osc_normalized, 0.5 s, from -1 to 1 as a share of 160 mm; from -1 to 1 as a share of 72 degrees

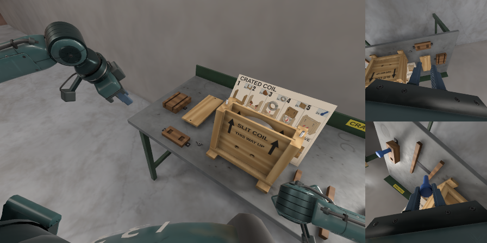R 416 -236 167, 50 -44 -75, -27 74 -62, 28. L 448 328 385, 47 -8 -88, 59 77 25, 24. Base. Head 19 43. Camera 107 27 680, 69 24 -69, 33 -94 0

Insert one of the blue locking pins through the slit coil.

[-0.050, 0.586, -0.195, -0.221, -0.168, 0.153, 1.00, 0.000, 0.000, 0.000, 0.000, 0.000, 0.000, 0.57, 0.000, 0.000, 0.000, 0.000, 0.000]
